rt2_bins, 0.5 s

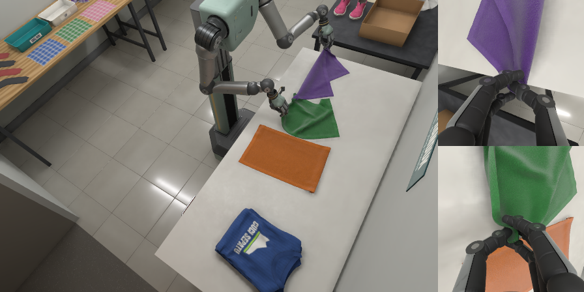R 443 -119 887, 40 12 -91, 91 0 40, 0, tips 0 -7 142, 23 -5 144, 0 11 149, -23 -7 141. L 437 524 887, 39 -16 -90, -92 -2 -40, 1, tips 0 7 143, 23 12 141, 0 -12 149, -23 3 143. Base. Camera 885 -1110 2266, -40 37 -84, 82 56 -14

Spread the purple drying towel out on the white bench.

0 98 127 103 128 139 131 255 128 128 128 128 128 128 128 128 128 128 128 128 98 128 103 128 134 128 255 128 128 128 128 128 128 128 128 128 128 128 128 128 128 128
